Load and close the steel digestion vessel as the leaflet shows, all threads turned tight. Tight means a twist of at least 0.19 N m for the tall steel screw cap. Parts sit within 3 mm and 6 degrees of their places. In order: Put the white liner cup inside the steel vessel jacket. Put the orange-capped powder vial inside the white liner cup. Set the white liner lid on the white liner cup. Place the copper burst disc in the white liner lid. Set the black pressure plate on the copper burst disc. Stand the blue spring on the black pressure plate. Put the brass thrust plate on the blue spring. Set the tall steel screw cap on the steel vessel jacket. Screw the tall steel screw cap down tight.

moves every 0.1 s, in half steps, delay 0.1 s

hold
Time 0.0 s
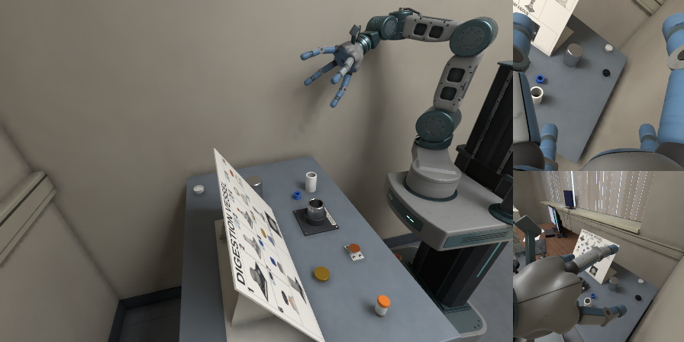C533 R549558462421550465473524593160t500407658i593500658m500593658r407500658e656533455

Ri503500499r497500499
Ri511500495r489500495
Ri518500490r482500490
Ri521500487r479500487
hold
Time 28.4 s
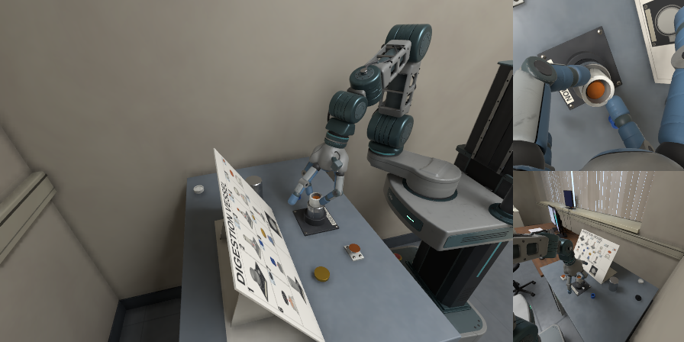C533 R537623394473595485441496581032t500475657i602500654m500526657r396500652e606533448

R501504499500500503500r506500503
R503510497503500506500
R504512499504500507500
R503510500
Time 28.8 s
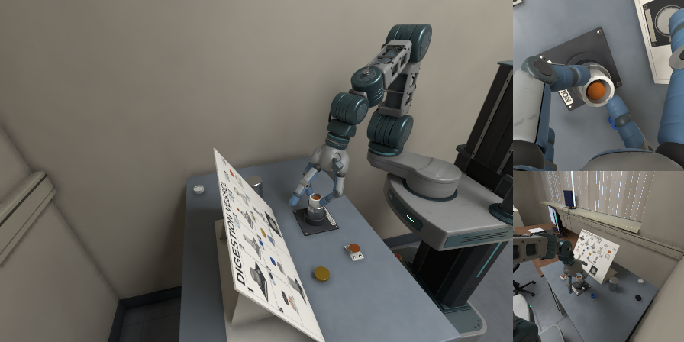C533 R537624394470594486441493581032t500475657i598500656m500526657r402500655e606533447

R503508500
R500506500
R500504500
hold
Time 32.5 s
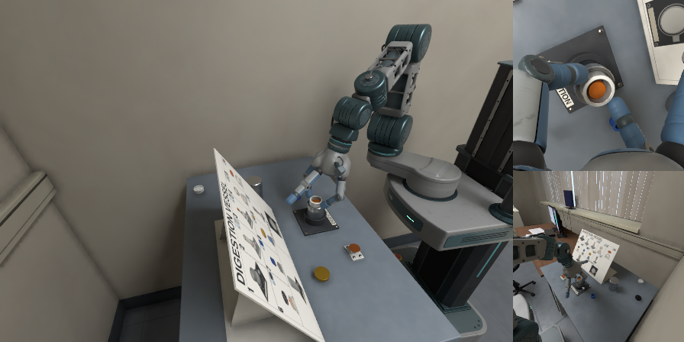C533 R537626394469594486441492581037t500473657i624500638m500528658r376500638e605533447

Rt500501499m500497498
Rt500505498i498500501m500491496r502500502
Rt500508496i495500505m500485493r506500505
Rt500510495i493500506m500484493r507500506
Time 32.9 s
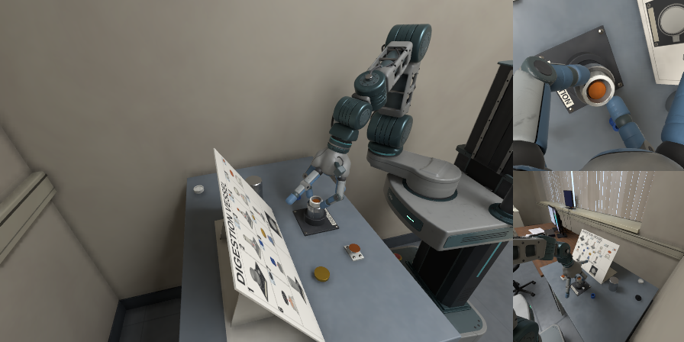C533 R537626394469594486441492581033t500474657i623500639m500526657r377500639e605533447

R500492500i493500505r507500506
R500486500i493500505r507500505
R500484497506500500500i493500505r507500505
R500488494510500499500t500509497i493500505r507500505
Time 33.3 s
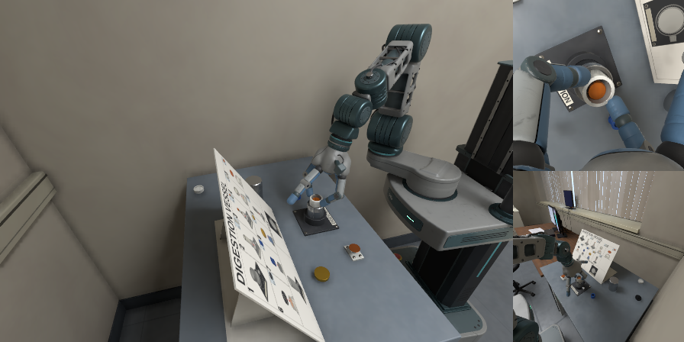C533 R537624394469594488441491581032t500475656i614500646m500526657r386500647e606533447

R500492494i493500505r507500505
Ri493500505r507500505
R500498500i493500504r507500504
Ri493500504r503500502
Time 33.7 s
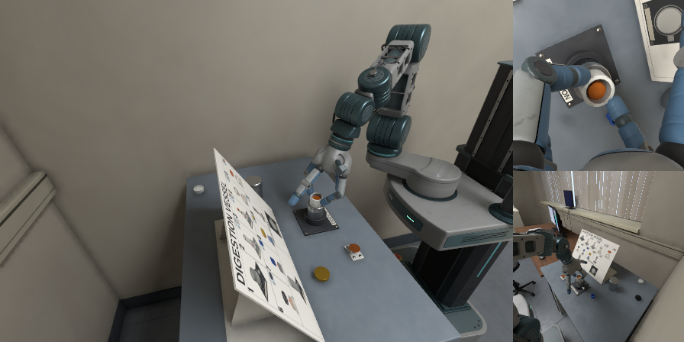C533 R537623394469595490441489580032t500475657i606500652m500526657r394500652e605533446

hold
Ri496500502r502500501
Ri497500502r501500500
R500502500
R500508503496500501500i498500501r501500501
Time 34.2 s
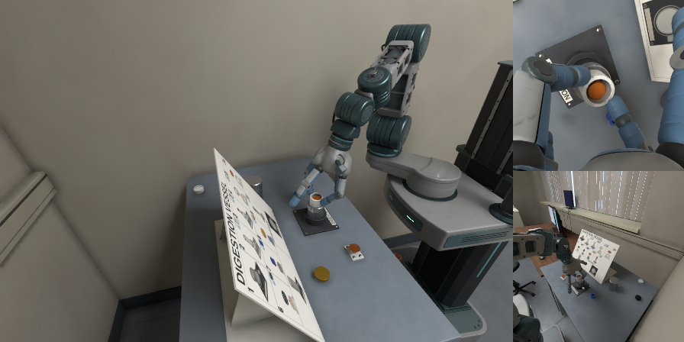C533 R537623394469595490441489580032t500475657i600500655m500526657r397500653e605533446

R500512506490500501500i500500499r504500502
R501512504
R501510501i499500500r499500499
R500506500i498500501r500500499
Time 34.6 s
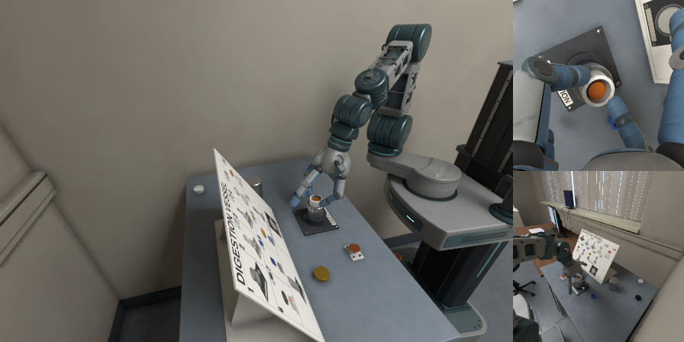C533 R537625394469594486442492581032t500475657i599500655m500526657r399500655e606533447

R500504500r501500500
hold
Rr504500502
hold
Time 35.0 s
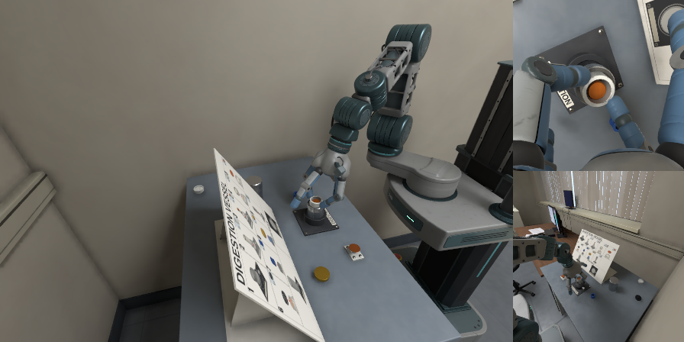C533 R537626394469594486441492581032t500475657i597500656m500526657r401500655e605533447

hold
Rt500505498m500492497r500500499
Rt500501500m500501500r498500499
Rt500498500m500502500
Rt500495500m500504500
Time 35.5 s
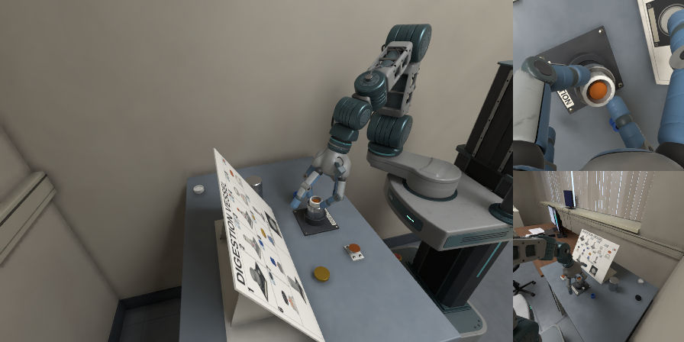C533 R537626394469594486441492581035t500474657i597500656m500528658r401500655e605533447

R500496500t500488500i508500496m500510500r493500496
R500492500t500489500i517500490m500510500r485500491
R500486500i518500489m500507500r482500489
R500482500t500498500i516500489r484500489
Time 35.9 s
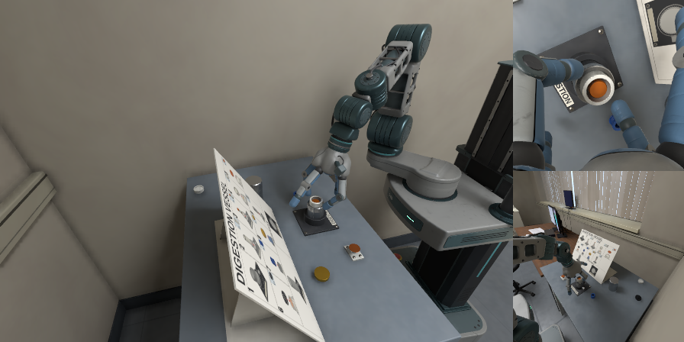C533 R537624394469594486441492581055t500463657i610500649m500537658r389500648e606533448

Ri512500491r489500491
Ri509500493r493500494
Ri506500495
Rr497500497
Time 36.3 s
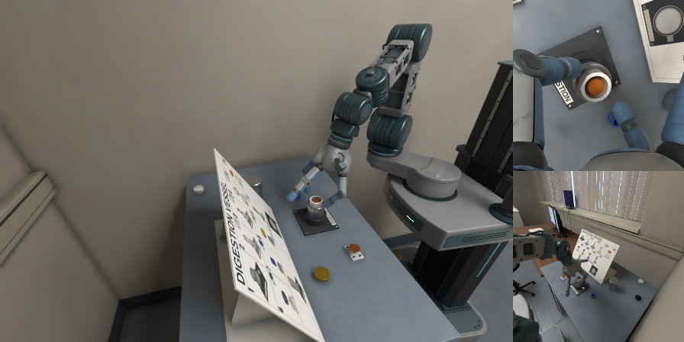C533 R537623394469594486441492581056t500463657i622500640m500538657r378500640e606533448

hold
R499506501i501500499
R499514501
R500516500
R500510500
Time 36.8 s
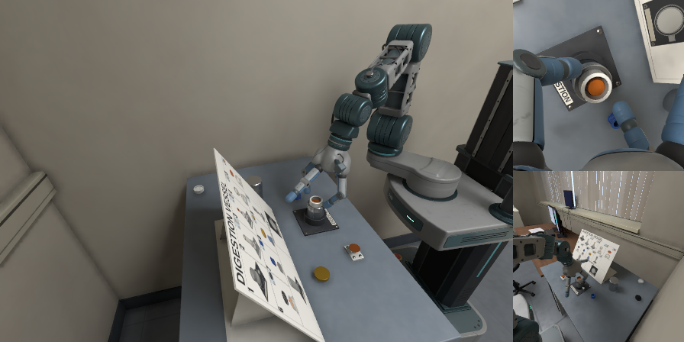C533 R537625394469594486441492581056t500463657i624500638m500538657r376500638e606533447

R500504500
R500502500
hold
hold
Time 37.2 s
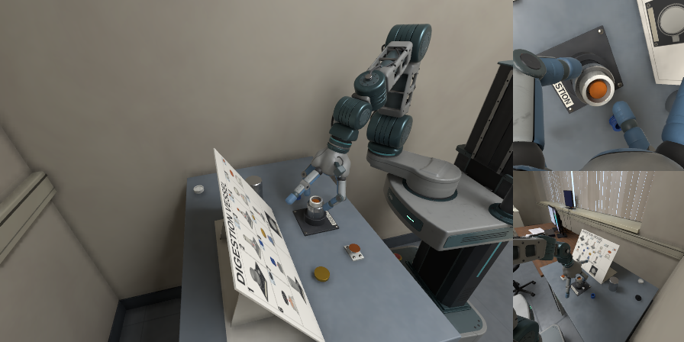C533 R537626394469594486441492581056t500463657i624500638m500538657r376500638e605533447

Rt500504500m500495500
hold
Rt500504500m500495500
Rt500504500m500495500
Rt500504500m500495500
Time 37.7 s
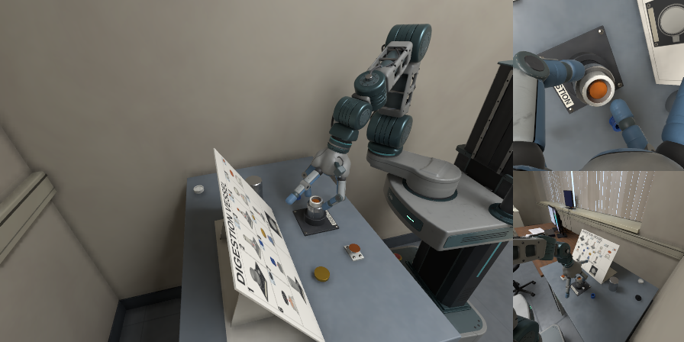C533 R537626394469594486441492581046t500467657i624500638m500532657r376500638e605533447

Rt500504500m500495500
Rt500504500m500495500
Rt500504500m500495500
Rt500504500m500495500
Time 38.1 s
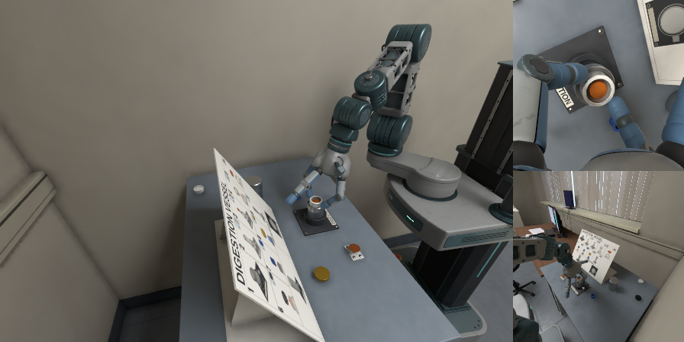C533 R537626394469594486441492581037t500472657i624500638m500528658r376500638e605533447

Rt500502500m500499500
Rt500503498i499500501m500494497r501500500
Rt500506497i494500505m500488495r504500503
Rt500509495i493500506m500483492r507500506
R500492500t500509496i493500506m500485493r507500505
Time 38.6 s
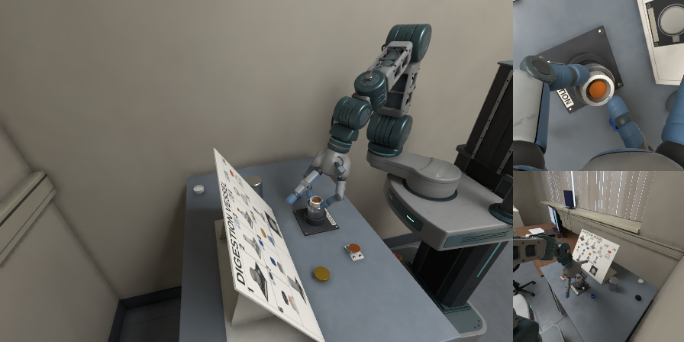C533 R537626394469594486441492581033t500474657i623500639m500526657r377500639e605533447

R500486500i493500505r507500505
R500484497504500502500i493500505r507500505
R502488496508500503500i493500505r507500505
R502492496i493500505r507500505
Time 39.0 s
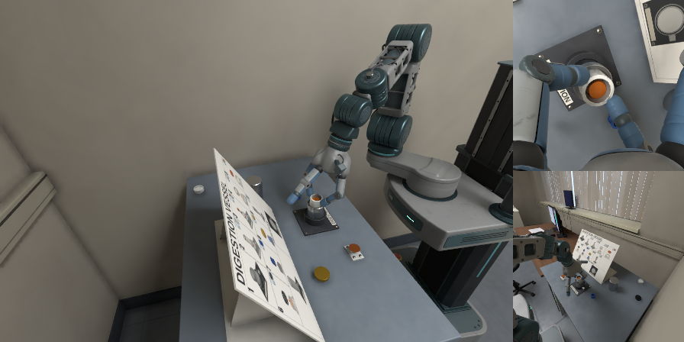C533 R537624394468594488441490580032t500474656i613500647m500525657r386500646e606533447

Ri493500505r507500505
R501498499i493500504r507500504
R501500499501500501500i494500504r507500504
Rr508500504
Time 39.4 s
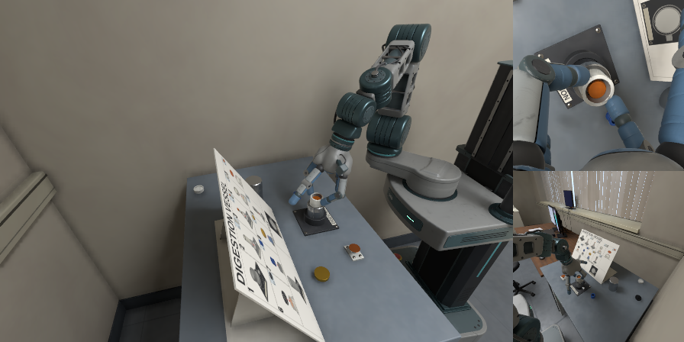C533 R537623394467594490442488580032t500474656i605500652m500525657r394500651e605533447

R501498499i496500502
Ri499500500m500485493r505500503
R500500500499500499500
R499506501494500497500t500508497i499500500r502500501
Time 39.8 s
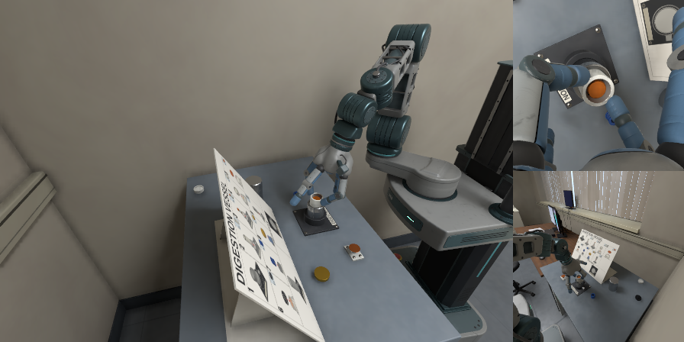C533 R537623394467594490442488580032t500474656i601500654m500525657r401500655e605533447

R498512504492500497500i497500501
R500512503
R500510500i497500502
R500506500
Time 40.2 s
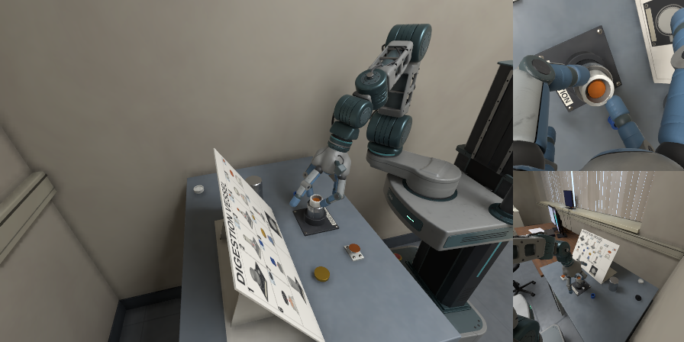C533 R537625394468594487442492581032t500474656i599500655m500525657r403500656e605533447

R500504500
hold
Ri501500499
hold
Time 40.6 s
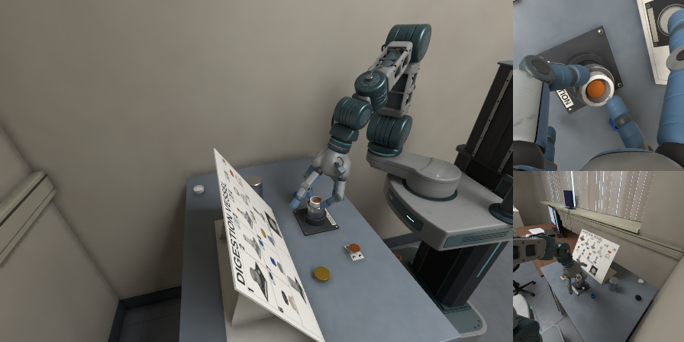C533 R537626394468594487441492581032t500474656i598500656m500525657r403500656e605533447

hold
R500500500t500504498i500500501m500493497
Rt500500499i499500501m500501500
Rt500498500m500502500
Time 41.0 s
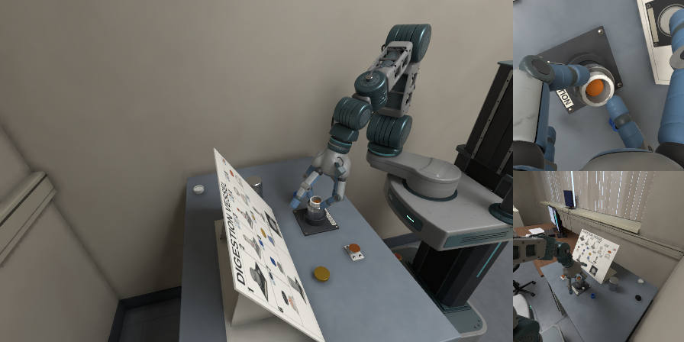C533 R537626394468594487441492581032t500474656i599500655m500525657r403500656e605533447

Rt500496500m500504500
R501496501t500490501i507500496m500510500r492500496
R501492501t500490501i517500490m500511500r483500490
R500486500t500494501i518500489m500508500r482500489
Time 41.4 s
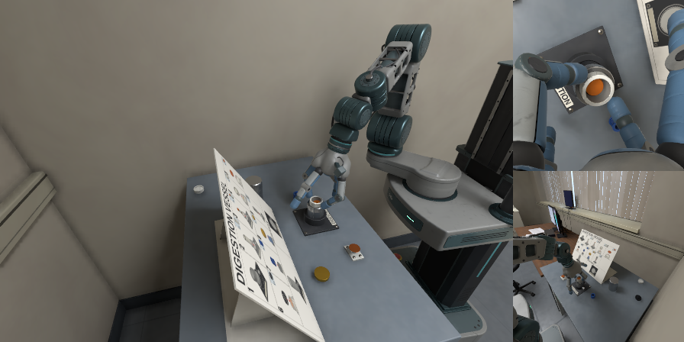C533 R537625394468594487441492581046t500467657i600500655m500532657r400500654e606533447

R499482499i516500488r483500488
R500488500i512500491r487500491
R500496500i509500492r491500493
hold
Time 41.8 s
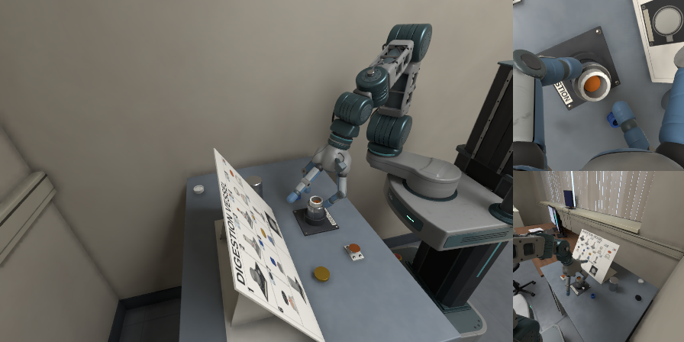C533 R537623394468594487441492581055t500463657i619500642m500537657r380500641e606533448

Rr498500498
Rt500499500r499500499
R500508500i501500499
R500516500
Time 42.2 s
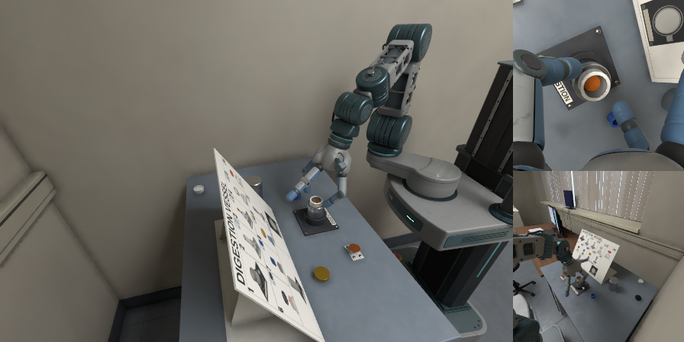C533 R537623394468594487441492581056t500462657i623500639m500537657r376500639e606533448

R500514500
R500510500
hold
hold
